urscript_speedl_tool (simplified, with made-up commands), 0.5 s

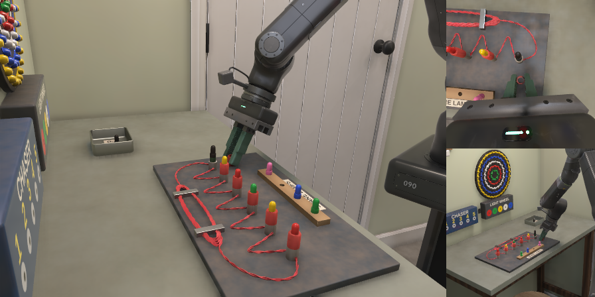R 27 288 704, -36 91 -22, -53 0 85, 16. Base. Camera 318, 1 36 93, 100 -3 0

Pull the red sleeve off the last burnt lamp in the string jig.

speedl(in_tool([-0.001, 0.000, 0.002, 0.00, 0.00, 0.00]), a=5)
rq_move(186)
set_base([0.000, 0.000, 0.000])
